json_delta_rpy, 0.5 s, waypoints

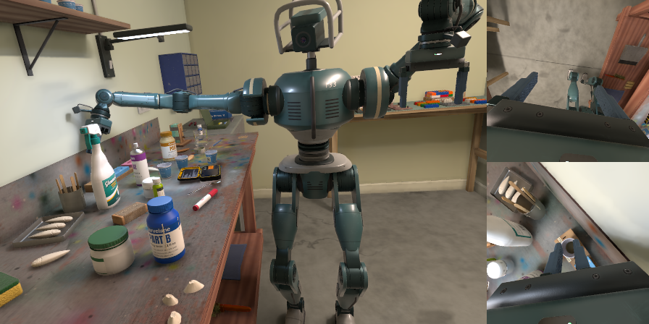R 261 -817 148, 49 -14 -86, -39 -92 -7, 21. L 416 274 270, 0 0 -100, 0 -100 0, 110. Base. Camera 1244 -10 392, -93 -22 -29, -20 98 -10

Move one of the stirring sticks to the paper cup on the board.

{"right": {"position": {"x": -0.1, "y": 0.0, "z": 0.0}, "rotation": {"roll": -0.1, "pitch": 0.0, "yaw": 0.0}}, "left": {"position": {"x": -0.1, "y": 0.2, "z": 0.0}}, "base": {"forward": -12.5, "left": -0.6, "turn_left": -0.5}}
